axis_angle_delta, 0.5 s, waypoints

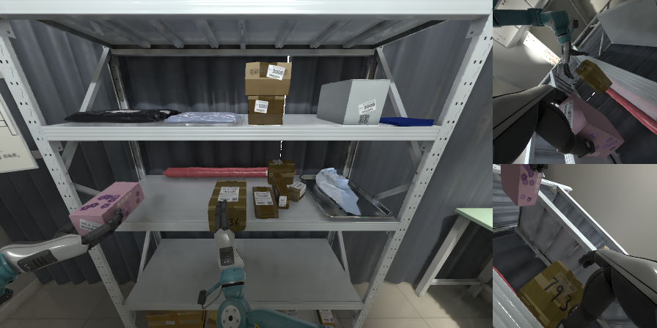R 554 66 58, 99 5 -10, 9 15 98, 96, tips 15 -25 115, 21 119 116, 4 119 117. L 470 365 152, 100 -1 9, 1 100 0, 69, tips 16 -6 125, 21 -89 126, 4 -90 125. Base. Head 0 22. Camera 138 0 425, 93 0 -37, 0 -100 0

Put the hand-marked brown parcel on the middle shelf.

right position: 0.3 -0.1 -0.1; rotation: 0.85 -0.52 -0.04 10.1; thumb: 0.0 -0.1 0.0; index: 0.0 0.0 0.0; middle: 0.0 0.0 0.0
left position: 0.0 -0.1 0.1; rotation: 0.05 0.99 -0.16 0.2; gripper: 5.4; thumb: 0.1 -3.0 -0.3; index: -0.2 2.0 -0.1; middle: 0.0 0.9 -0.1
base: -0.1 0.0 0.0
